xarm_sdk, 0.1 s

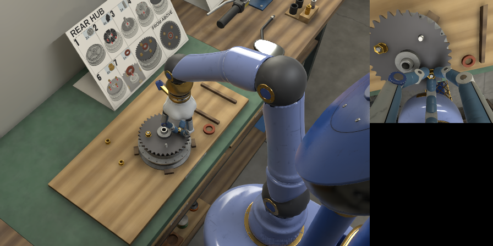R 423 -42 108, -1 0 -100, -66 -75 1, 10, tips 0 -13 146, 11 7 146, -11 7 147. Camera -63 538 1157, 37 -46 -80, -77 -63 0
arm.set_servo_cartesian([422.7, -42.4, 108.5, 179.6, 0.2, -41.2])
arm.set_gripper_position(61)
arm.move_thumb(0.0, -12.9, 146.4)
arm.move_index(11.4, 6.5, 146.0)
arm.move_middle(-11.4, 6.6, 146.5)

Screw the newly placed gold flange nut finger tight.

arm.set_servo_cartesian([422.0, -43.0, 110.2, 179.6, 0.2, -40.2])
arm.set_gripper_position(0)
arm.move_thumb(0.0, -8.9, 144.4)
arm.move_index(7.4, 4.5, 144.0)
arm.move_middle(-7.4, 3.6, 144.5)
